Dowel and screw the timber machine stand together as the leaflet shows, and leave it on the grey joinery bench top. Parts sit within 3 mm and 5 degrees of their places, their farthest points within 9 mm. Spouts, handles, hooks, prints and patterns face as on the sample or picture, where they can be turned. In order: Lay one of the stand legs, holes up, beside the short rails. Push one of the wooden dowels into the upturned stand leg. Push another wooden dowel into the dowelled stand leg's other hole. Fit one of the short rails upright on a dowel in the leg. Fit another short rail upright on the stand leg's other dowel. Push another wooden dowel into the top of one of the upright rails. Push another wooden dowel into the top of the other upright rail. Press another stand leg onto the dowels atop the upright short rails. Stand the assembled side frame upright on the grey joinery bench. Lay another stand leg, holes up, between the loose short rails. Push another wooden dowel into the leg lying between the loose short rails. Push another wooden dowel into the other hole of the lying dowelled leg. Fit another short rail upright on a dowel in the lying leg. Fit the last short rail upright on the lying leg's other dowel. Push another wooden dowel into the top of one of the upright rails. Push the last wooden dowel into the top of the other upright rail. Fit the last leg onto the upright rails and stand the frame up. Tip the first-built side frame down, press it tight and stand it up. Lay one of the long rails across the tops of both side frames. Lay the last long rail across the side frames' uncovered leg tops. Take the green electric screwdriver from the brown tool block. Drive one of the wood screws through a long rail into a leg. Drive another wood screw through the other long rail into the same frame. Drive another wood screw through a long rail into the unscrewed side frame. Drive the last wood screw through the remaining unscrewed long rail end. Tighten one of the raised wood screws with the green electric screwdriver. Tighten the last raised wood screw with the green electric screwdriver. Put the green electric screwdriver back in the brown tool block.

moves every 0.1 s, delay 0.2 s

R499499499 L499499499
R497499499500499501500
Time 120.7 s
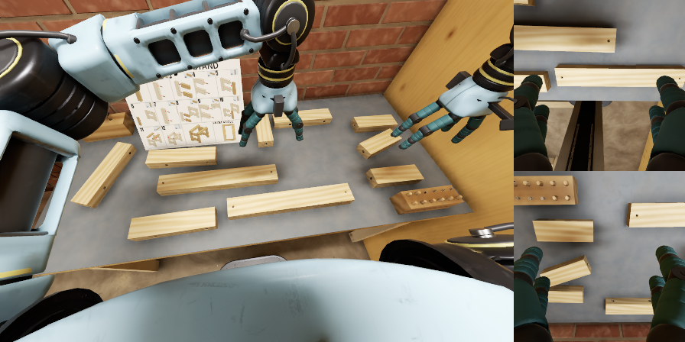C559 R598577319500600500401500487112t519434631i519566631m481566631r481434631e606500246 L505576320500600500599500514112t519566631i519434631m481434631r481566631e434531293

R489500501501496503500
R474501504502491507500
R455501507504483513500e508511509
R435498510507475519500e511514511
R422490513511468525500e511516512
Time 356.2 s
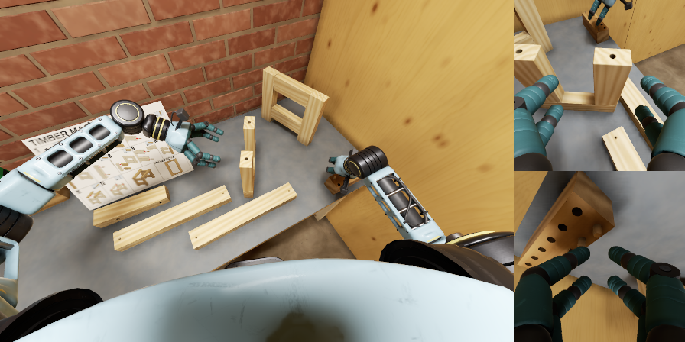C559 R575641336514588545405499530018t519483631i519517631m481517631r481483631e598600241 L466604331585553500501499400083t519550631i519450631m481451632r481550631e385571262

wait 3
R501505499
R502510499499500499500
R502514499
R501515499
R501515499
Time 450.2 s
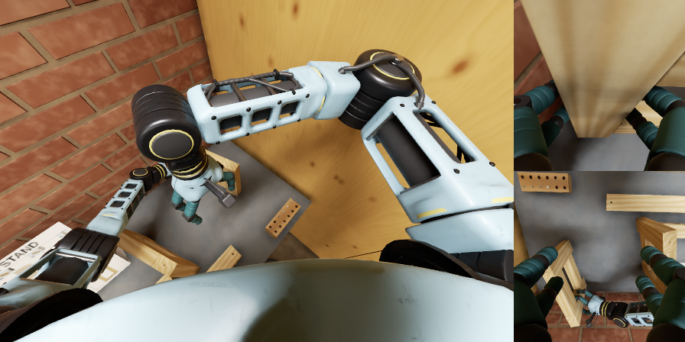C559 R471591285500600500436500423084t519450631i519550631m481550631r481450631e544542309 L417665364539550577590498456056t518537631i519464631m481462631r481534631e408600255

Lt501470492i498541485m498546483r498460484
Lt501469492i498542485m498546483r498459484
Li498541485m498546484r498459484
Li498541485m498546484r498459484
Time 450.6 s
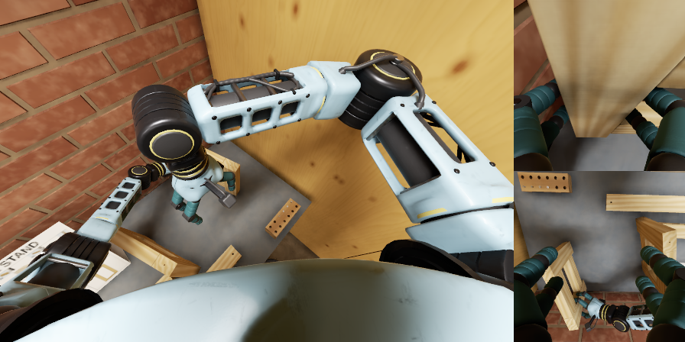C559 R472591285500600500436500423084t519450631i519550631m481550631r481450631e544542309 L417662364539550578589500455056t518537631i519464631m481462631r481534631e405600253

L502496498t501470492i498541485m498545484r498460484
L506495497499500497500i498541485m498545484r498460484
L511494497i498541485m498545484r498460484
L514494496i498541485m498545484r498460484
L515494496499501497500i498541485m498545484r498460484
L511495496i498541485m498545484r498460484
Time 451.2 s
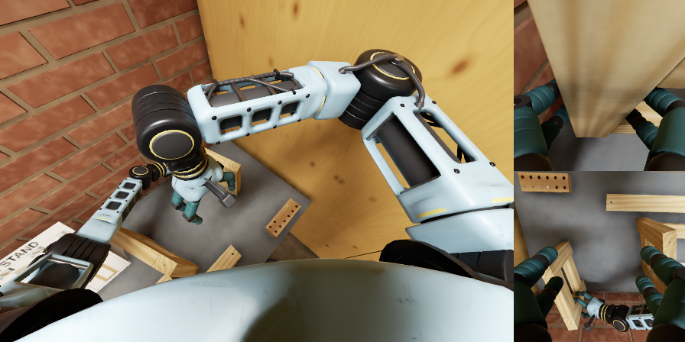C559 R472591285500600500436500423084t519450631i519550631m481550631r481450631e544542309 L419662364538550578589501455056t518537631i519464631m481462631r481534631e405600252

Li497541485m498545484r498460484
Li497541485m498545484r498460484
Li497541485m498545484r498460484
Li497541485m497545484r497460484
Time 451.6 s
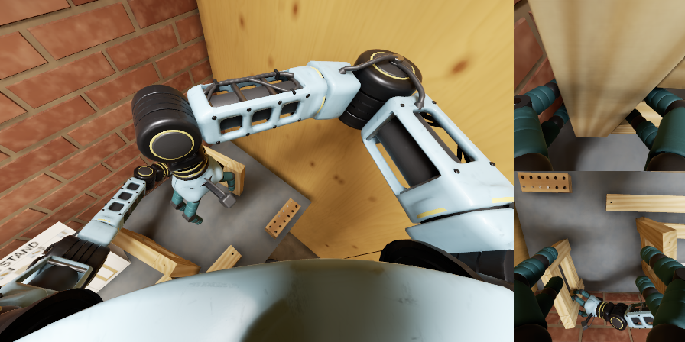C559 R471591285500600500436500423084t519450631i519550631m481550631r481450631e544542309 L422662364539550578589501455056t518537631i519464631m481462631r481534631e405600252

Li497541485m497545484r497460484
L502498498i497541485m497545484r497460484
L501500498i497541485m497545484r497460484
L499503498i497541485m497545484r497460484
L497505498i497541485m497545484r497460484
L495506498i497541485m497545484r497460484
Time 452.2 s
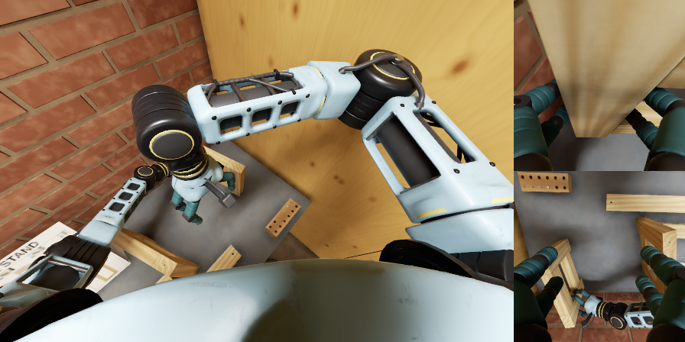C559 R471591285500600500436500423084t519450631i519550631m481550631r481450631e544542309 L422662364539550578589501454056t518537631i519464631m481462631r481534631e406601252

L494508498i497541485m497545484r497460484
L494509499i497541485m497545484r497460484
L494509499t500471493i497540486m497544485r497460485
L494509499t500472493i497540486m497543485r497461485
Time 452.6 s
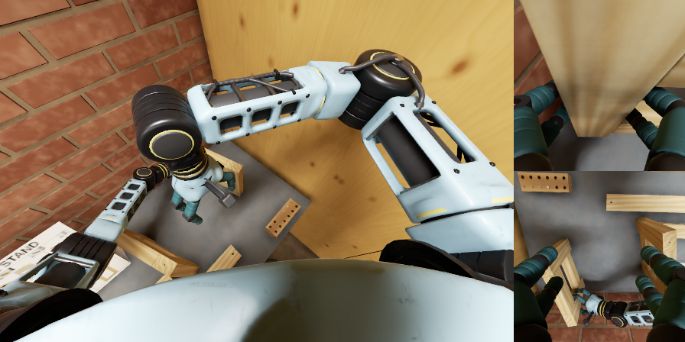C559 R471591285500600500436500423084t519450631i519550631m481550631r481450631e544542309 L420665364540549577589500455056t519537631i519464631m481462631r481534631e408601254

L494509498i497540487m497542486r497462486
L496506498500500501500t500473494i497539487m497541487r497462486
Lt500474494i497539487m497541486r497462486
L501501498i497539487m497541486r497463486
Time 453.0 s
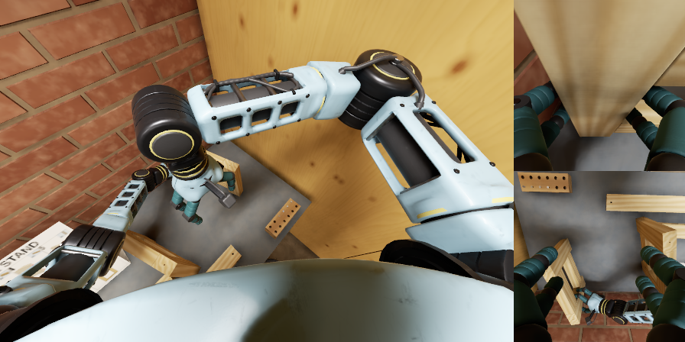C559 R471591285500600500436500423084t519450631i519550631m481550631r481450631e544542309 L417670365541549577589496455056t519536631i519463631m481462631r481535631e413600260

Li497539488m497541487r497463487
L501500498t500475494i497538487m497541487r497463487
Li497538487m497540487r497463487
Li497538487m498540487r498463487
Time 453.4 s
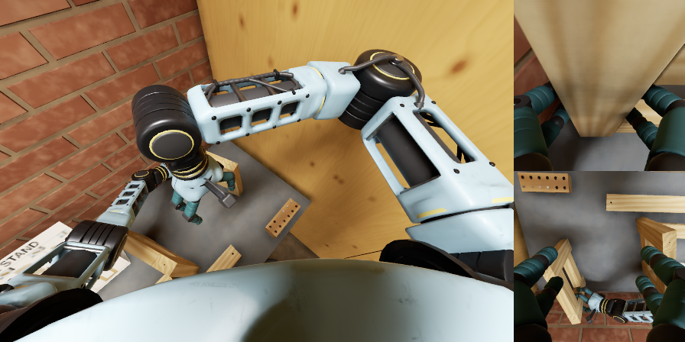C559 R471591286500600500436500423084t519450631i519550631m481550631r481450631e544542310 L417670365540549577589496456056t520536631i519463631m481462631r481535631e413600262

Li498538488m498540487r498463487
Li498538488m498540487r498463487
Li498538487m498540487r498463487
L501500498502501506500t499480496i498532491m498533491r498470491
Lt500492499i499512498m499513498r499488498
Lt500501500i500499500m500499500r500501500
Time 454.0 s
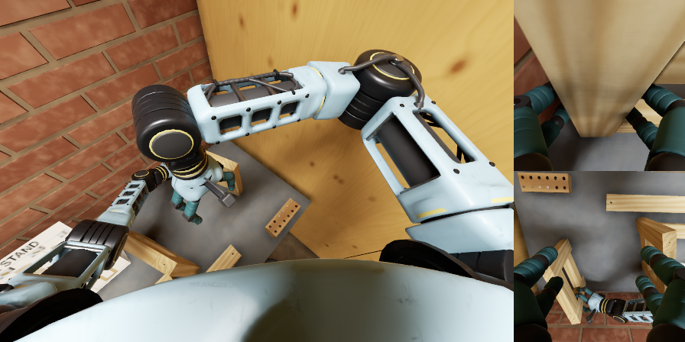C559 R471591286500600500436500423084t519450631i519550631m481550631r481450631e544542310 L417670365540549577589497455056t520536631i519463631m481462631r481535631e413600261

Lt500503500i500498500m500497500r500502500
Lt500505500i500496500m500495500r500504500
Lt499511500i500491500m500489500r500511500
Li500491500m500492500r500512500
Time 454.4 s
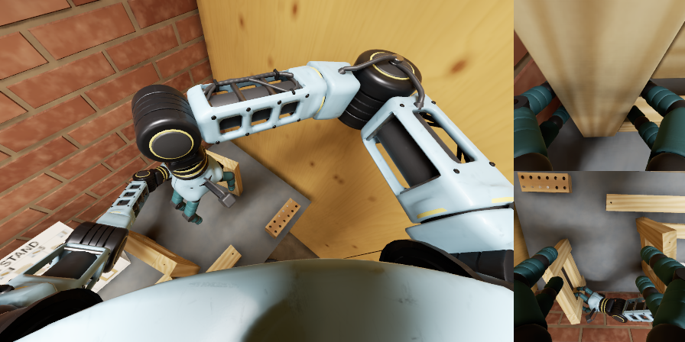C559 R471591286500600500436500423084t519450631i519550631m481550631r481450631e544542310 L417671365539550578589501455063t520538631i519459631m481460631r481539631e413600260

Lt499506500i500495500m500496500r500507500
Li500499500r500502500
hold
hold
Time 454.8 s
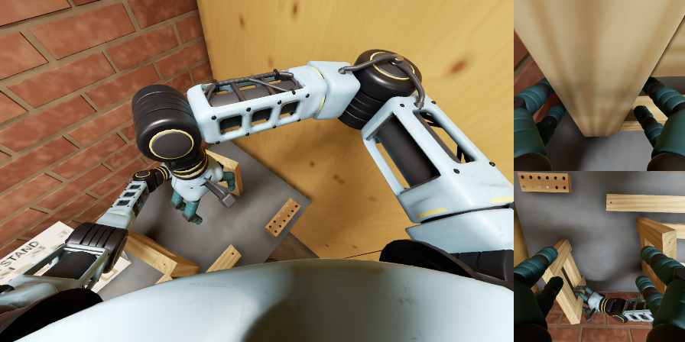C559 R471591286500600500436500423084t519450631i519550631m481550631r481450631e544542310 L417671365538550578589502455079t519547631i519453631m481453631r481548631e413600260

hold
L496493490
L491487480
L488482473e468502460
L490482473e470498465
L494487481
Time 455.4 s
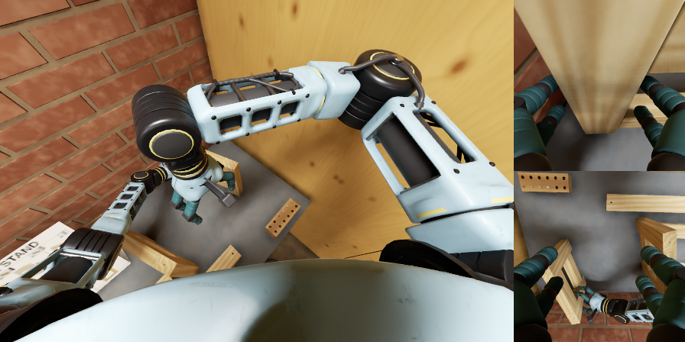C559 R471591286500600500436500423084t519450631i519550631m481550631r481450631e543542309 L414668361538550578589502455079t519547631i519453631m481453631r481548631e406602251

hold
hold
hold
hold
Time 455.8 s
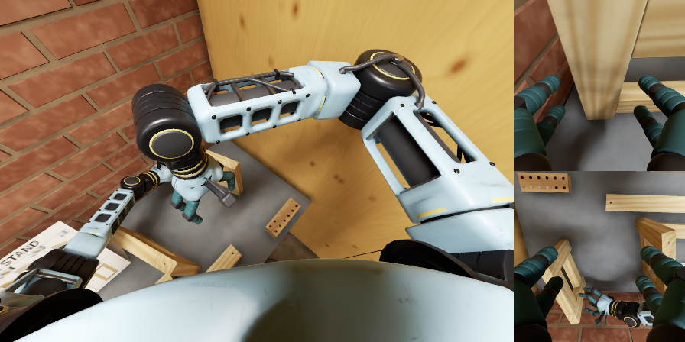C559 R471591286500600500436500423084t519450631i519550631m481550631r481450631e544542310 L412665356538550578589502455079t519547631i519453631m481453631r481548631e401601246

hold
hold
hold
L501499499
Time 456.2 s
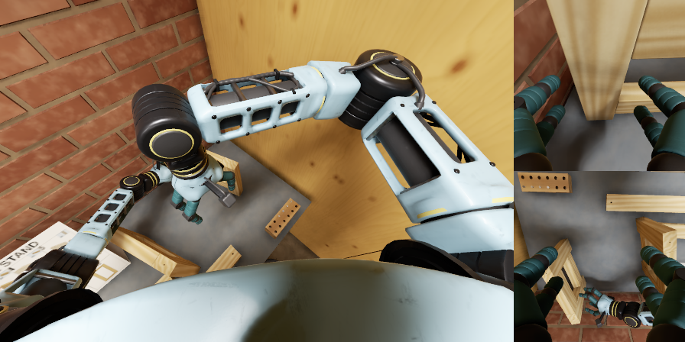C559 R471591286500600500436500423084t519450631i519550631m481550631r481450631e544542310 L412665356538550578589502455079t519547631i519453631m481453631r481548631e401601246

L501499499
hold
hold
hold
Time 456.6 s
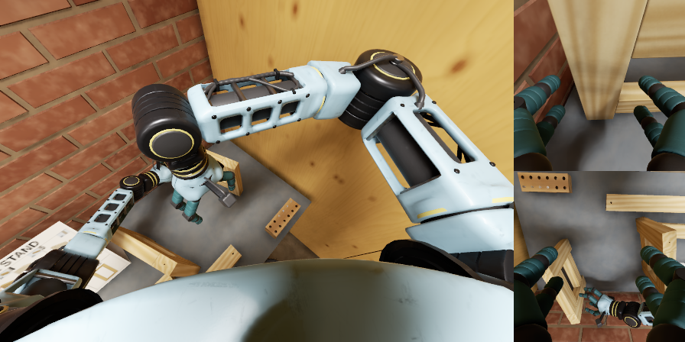C559 R471591286500600500436500423084t519450631i519550631m481550631r481450631e544542310 L412665356538550578589502455079t519547631i519453631m481453631r481548631e401601246

L503489490t500503500i500497500m500497500r500502500
L506478480
L507464468
L505453461501502499500i500499500
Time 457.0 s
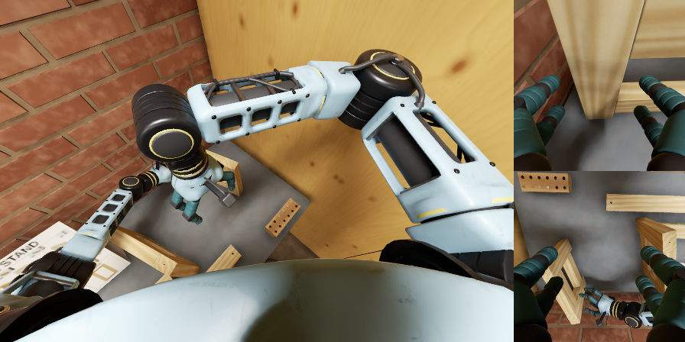C559 R471591286500600500436500423084t519450631i519550631m481550631r481450631e544542309 L413662353538550578589502455082t519549631i519451631m481451631r481549631e398599241

L500446459502504497500
L495442461502505497500
L488441464500505500500e465447469
L485443468498503503500e466434477
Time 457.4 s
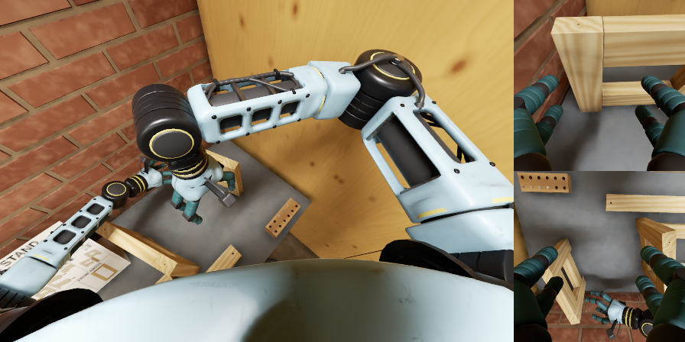C559 R471591286500600500436500423084t519450631i519550631m481550631r481450631e544542310 L412645340541548577588501453084t519550631i519450631m481450631r481550631e384587227

L486455474498502504500e474440486
L489468482498501503500e484454492
L490478487498500502500e491468494
L490482488498499501500e494472495
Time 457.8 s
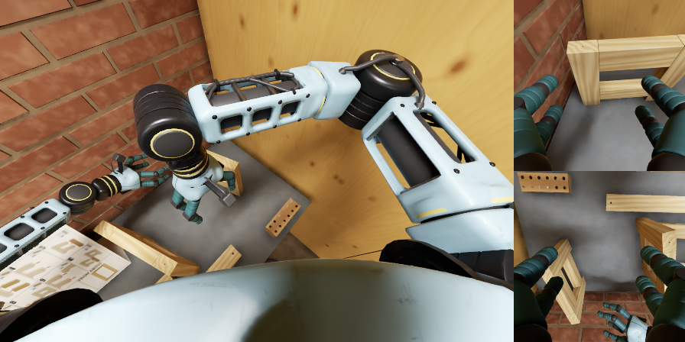C559 R472591286500600500436500423084t519450631i519550631m481550631r481450631e544542310 L408630331541551575587503451084t519550631i519450631m481450631r481550631e375570222

L491483488e496476494
L492483488499499501500e498482490
L489485484498499501500
L484487481498498501500
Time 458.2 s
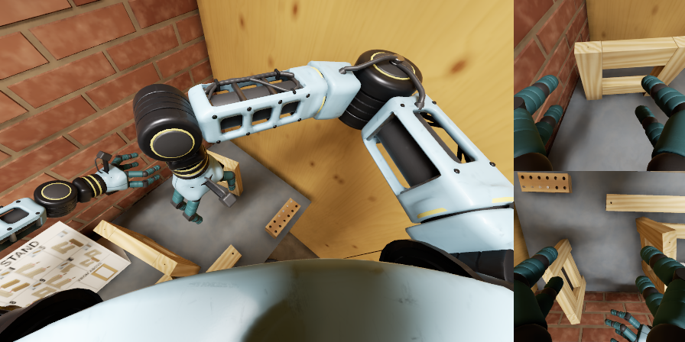C559 R472591286500600500436500423084t519450631i519550631m481550631r481450631e544542310 L404623326539554574588503452084t519550631i519450631m481450631r481550631e372557219

L486491483
hold
hold
L501499500
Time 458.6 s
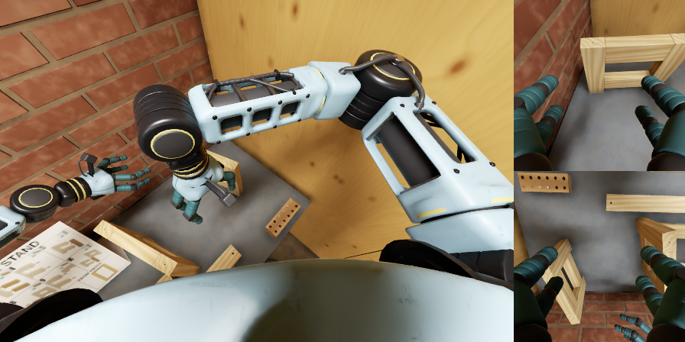C559 R472591286500600500436500423084t519450631i519550631m481550631r481450631e544543310 L399620321538556574588502453084t519550631i519450631m481450631r481550631e374558211

hold
B499500500
B491498500
B476495501
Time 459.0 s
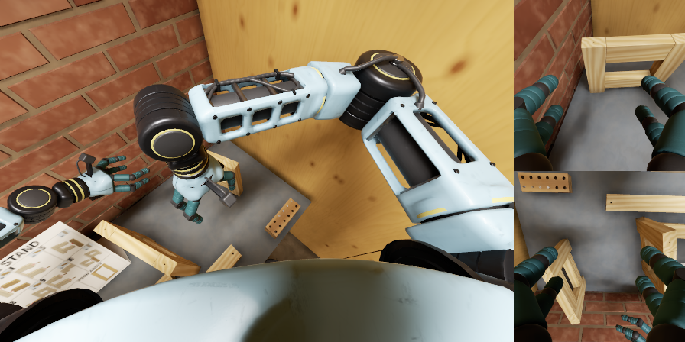C559 R472591286500600500436500423084t519450631i519550631m481550631r481450631e544542310 L399620321538556574588502453084t519550631i519450631m481450631r481550631e374558210

B461492502
B451490502
B449490502
B455491502
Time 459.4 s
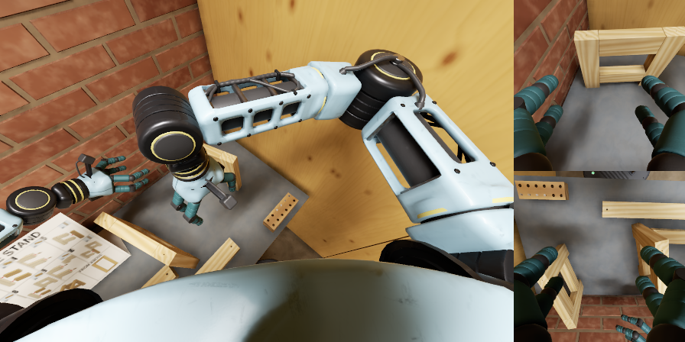C560 R472591284500600500436500423084t519450631i519550631m481550631r481450631e545542308 L399620320538556574588502453084t519550631i519450631m481450631r481550631e375559207

B467493501
B484496501
hold
hold
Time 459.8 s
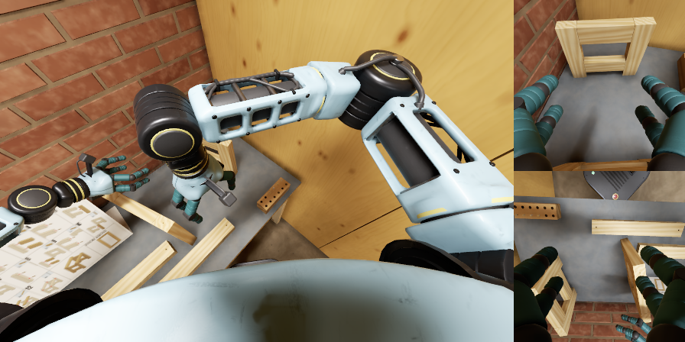C559 R471591287500600501436500423084t519450631i519550631m481550631r481450631e543543314 L398619323538555575588503453084t519550631i519450631m481450631r481550631e372559215

hold
hold
hold
hold
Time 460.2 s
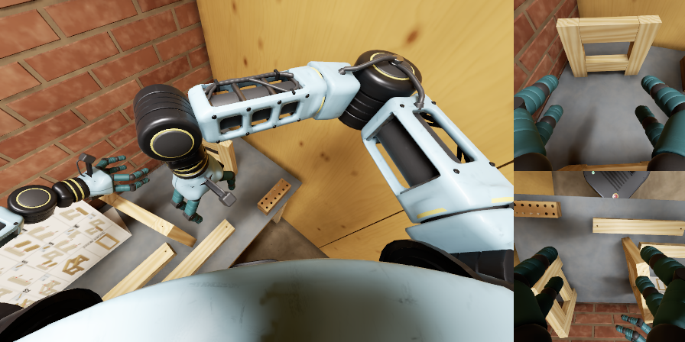C560 R472591286500600499436500423084t519450631i519550631m481550631r481450631e545542308 L399621321538556574588502453084t519550631i519450631m481450631r481550631e374558209

hold
hold
hold
hold
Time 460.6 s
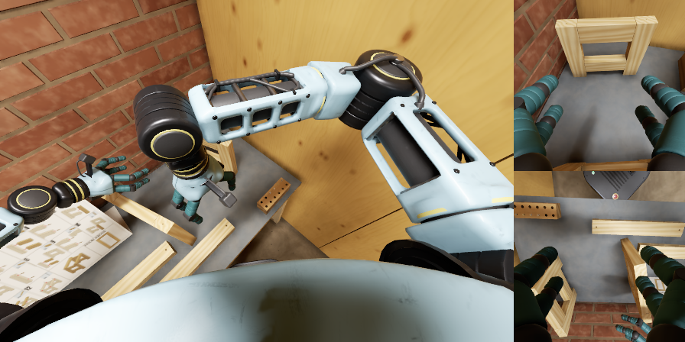C559 R471591286500600500436500423084t519450631i519550631m481550631r481450631e544543311 L399620322538555574588503453084t519550631i519450631m481450631r481550631e373558211

hold
hold
L497492493t500497500i500503500m500503500r500496500
L491487487500500501500t500492501i500510501m500510501r500490501e509513479
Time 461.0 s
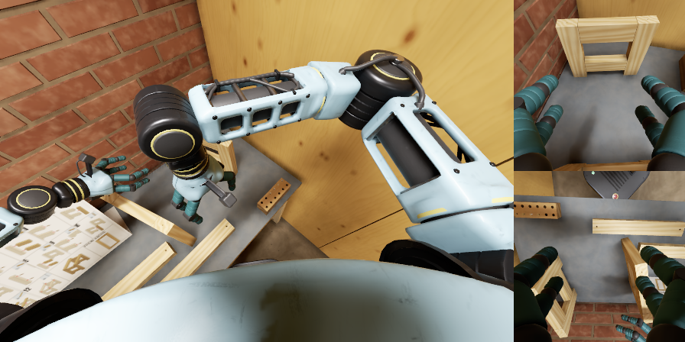C559 R472591286500600500436500423084t519450631i519550631m481550631r481450631e544542310 L399620321538556574588502453084t519550631i519450631m481450631r481550631e374558210

L482489474500500506500t500498500i500501500m500501500r500499500e518522462
L476496460500499512500i500499500m500499500e528529452
L473507450499499518500e538534447
L474516445498499521500e545535450
